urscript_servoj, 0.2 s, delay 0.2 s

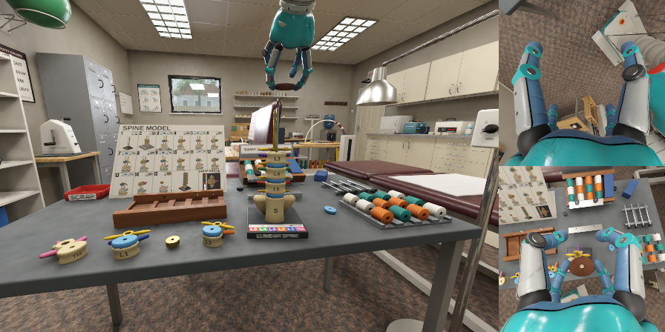R joints 140 73 -116 111 -97 72 41, 537 -316 363, 63 -28 -72, -75 -44 -49, 58, tips 0 -35 123, 35 0 123, 0 36 124, -36 0 123. L joints 97 77 -57 119 -62 104 -20, 361 260 307, 0 0 -100, 0 -100 0, 126, tips 0 73 123, 73 0 123, 0 -73 123, -73 0 123. Torso joints 342. Base. Head -27 11. Camera 162 -41 247, 88 -44 -19, -45 -89 0
servoj([2.4351, 1.2793, -2.0311, 1.9408, -1.6927, 1.2643, 0.7149]) # right
rq_move(138) # right
set_thumb([0.000, -0.035, 0.123]) # right
set_index([0.035, 0.000, 0.123]) # right
set_middle([0.000, 0.036, 0.124]) # right
set_ring([-0.036, 0.000, 0.123]) # right
servoj([1.7007, 1.3366, -0.9983, 2.0778, -1.0826, 1.8127, -0.3553]) # left
rq_move(0) # left
set_thumb([0.000, 0.073, 0.123]) # left
set_index([0.073, 0.000, 0.123]) # left
set_middle([0.000, -0.073, 0.123]) # left
set_ring([-0.073, 0.000, 0.123]) # left
set_torso([0.342])
set_base([0.000, 0.000, 0.0000])
set_head([-0.4659, 0.1928])

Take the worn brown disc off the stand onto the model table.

servoj([2.4935, 1.5638, -2.1007, 2.0687, -1.7615, 1.2932, 0.5786]) # right
rq_move(169) # right
set_index([0.034, 0.000, 0.123]) # right
set_middle([0.000, 0.031, 0.123]) # right
set_ring([-0.032, 0.000, 0.122]) # right
servoj([1.7013, 1.3350, -0.9988, 2.0763, -1.0831, 1.8133, -0.3552]) # left
set_base([0.000, 0.000, -0.0001])
set_head([-0.4657, 0.1945])
